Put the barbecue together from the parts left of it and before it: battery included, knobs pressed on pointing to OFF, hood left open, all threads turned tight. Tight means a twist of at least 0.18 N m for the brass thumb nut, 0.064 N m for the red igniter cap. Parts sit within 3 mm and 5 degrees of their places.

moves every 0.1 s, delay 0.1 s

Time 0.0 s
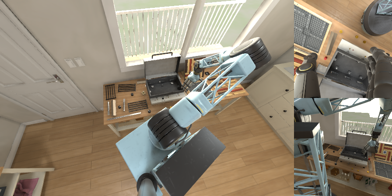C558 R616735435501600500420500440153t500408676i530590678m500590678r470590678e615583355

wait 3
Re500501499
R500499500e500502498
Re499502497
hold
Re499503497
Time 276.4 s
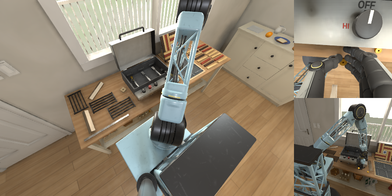C558 R556721415497600498583503556005t500487675i530508677m500515678r470517678e542544377

Rt500504499i500501500m500497499r500496499
R500498500i500501500m500496499
R499487500500495500500
R498473500500490500500
R496459500500484500500
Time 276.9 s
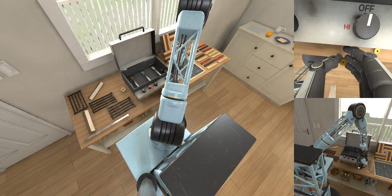C558 R556715414497600498579503561005t500487676i530508677m500515678r470518678e541540374

R495451499499479500500
R494448500499475500500
R492450500499471500500t500505498i500499500r500495498
R490458501499469500500t500506497m500495498
R488469501499468500500e502485477
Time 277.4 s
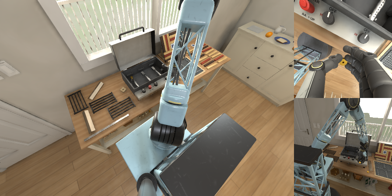C558 R552690415498600496542504591005t500487675i530508677m500515678r470517678e537524356

R487482501499468500500t500507497i500499499m500494498r500494498
R486492501499467500500
R485498502499467500500t500506498i500499500
R484500503499468500500
R483500505499468500500
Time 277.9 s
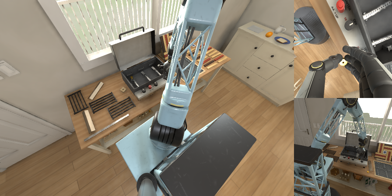C558 R545685415501600495483506598005t500487675i530507676m500514678r470517678e538522353

R481500508500468500500
R478500512500468500500
R476500515500468500500
R474500519500468499500
R472500522500467499500
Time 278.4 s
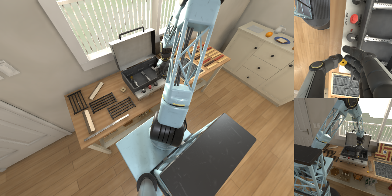C558 R533685423505600496431506572005t500487675i530507677m500514678r470517678e537524356

R470500525500467500500
R469500528500468500500
R468500531501468499500e500514518
R466500532501468499500e500516520
R466500533500468500500e499517520
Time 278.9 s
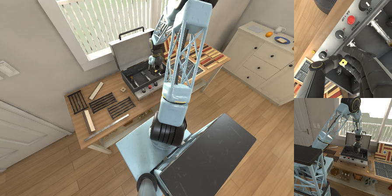C558 R517685438508600499402508520005t500487675i530507677m500514678r470517678e537531365

R467500533500468500500e497518520
R467500532501468500500e498518520
R467500531501468500500
R468505531501471499500
R469514531501476499500
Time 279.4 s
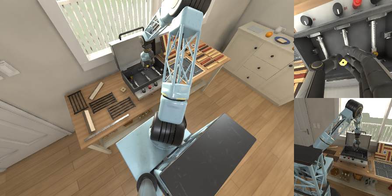C558 R500686456508600503407508463005t500487675i530507677m500514678r470517678e535542377

R473524526501482500500
R479532520501488501500
R488537512501494501500
R495538505501498500500
R500534500
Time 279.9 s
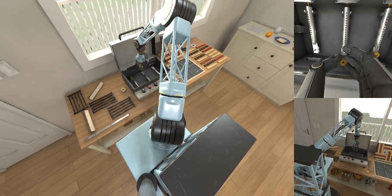C558 R491703465507600504417508445005t500487675i530507677m500514678r470517678e531557389

R500528499501500500500
R500516499
Rt500505498i500501500m500496498r500495498
Rt500504498
Rt500504499m500496499
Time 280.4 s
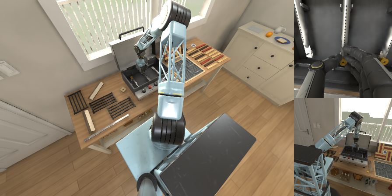C558 R490710465507600505417509445005t500486675i530507677m500514678r470517678e529561392

R500501500
R501502499r500496499
R501504498500500499500e501503502
R501505499
R500506500
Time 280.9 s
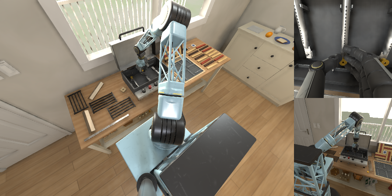C558 R491712464508600505417510445005t500486676i530507677m500514678r470517678e529562392

R500506500
R500505499
R500505499t500506497r500496498
Rt500507497i500499500r500495499
Rm500496499r500495499
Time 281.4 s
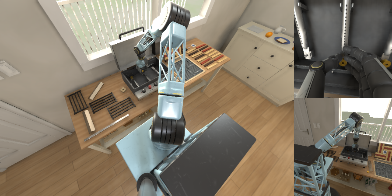C558 R491713465508600505417510445004t500487675i530507677m500513678r470516677e529562393

hold
Rm500496498
R501503500
hold
R500503500
